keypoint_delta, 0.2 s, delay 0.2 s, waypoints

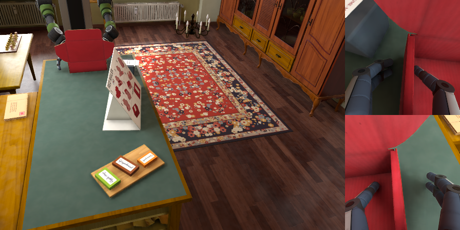R -645 918 1651, 12 76 -63, -97 -3 -23, 100, tips 0 -59 145, 12 58 146, -12 58 147. L -403 918 1722, 21 76 -62, -95 2 -30, 40, tips 0 29 145, 12 -28 147, -12 -28 147. Base. Camera 942, 4 61 79, 100 -6 0

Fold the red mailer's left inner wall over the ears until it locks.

R499484505504498499496498496t500499501i500499500m500500500 L499483503505500501496500498t500500500i500500500m500501500 B500499500
